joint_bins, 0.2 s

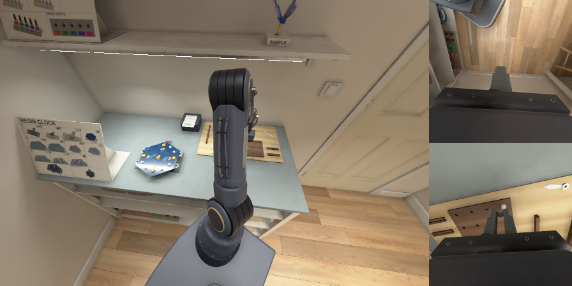R joints 16 20 -61 105 16 46 -15, 205 -564 73, 0 0 -100, 92 38 0, 13. L joints 61 -33 12 120 -6 76 -21, 170 379 252, 1 0 -100, -48 88 0, 0. Torso joints 535. Base. Head -54 49. Camera 16 -64 686, 39 -53 -75, -81 -59 0

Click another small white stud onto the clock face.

101 128 129 134 116 124 143 0 128 128 128 128 128 128 128 0 128 128 128 128 128 128
